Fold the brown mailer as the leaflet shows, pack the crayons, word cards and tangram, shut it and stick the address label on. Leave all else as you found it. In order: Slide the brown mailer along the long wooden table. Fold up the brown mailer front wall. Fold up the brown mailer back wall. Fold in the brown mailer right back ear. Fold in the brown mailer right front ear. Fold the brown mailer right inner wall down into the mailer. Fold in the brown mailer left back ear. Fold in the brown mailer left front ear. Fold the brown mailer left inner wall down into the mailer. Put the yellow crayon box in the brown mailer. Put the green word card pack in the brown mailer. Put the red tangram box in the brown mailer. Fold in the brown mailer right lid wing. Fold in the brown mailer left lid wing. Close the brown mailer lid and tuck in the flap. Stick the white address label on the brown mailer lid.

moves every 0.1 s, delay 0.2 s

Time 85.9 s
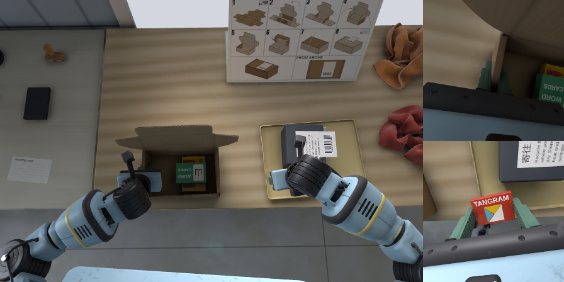C575 R541733287498599514599500517068e602687237 L451749299499584554600500502009e385718233

R432499507500507500500e443497529
R435503508500506500500e444497523
R438503509500505501500e444498518
R442505508
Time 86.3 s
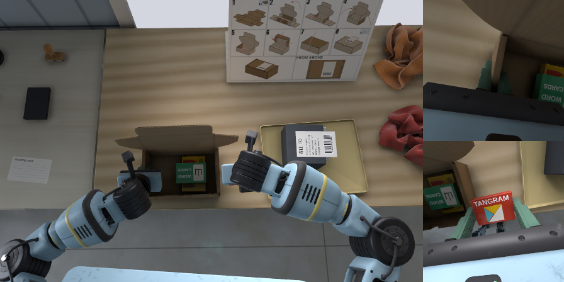C575 R511731289500599514600499507068e578686250 L451749299499584554600500502009e385718233

R450510508501501500500
R466524506
R482536505
R494535503
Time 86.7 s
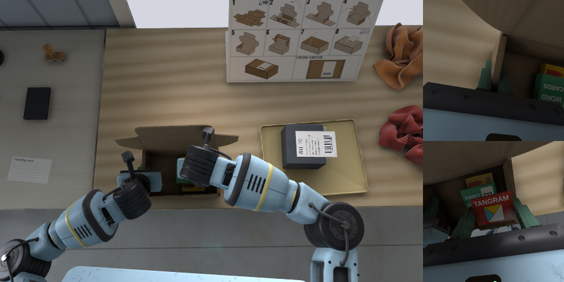C575 R487734292500599514600499503068e557688254 L451749299499584554600500502009e385718233

R499525501
R501512501
R501504500
hold
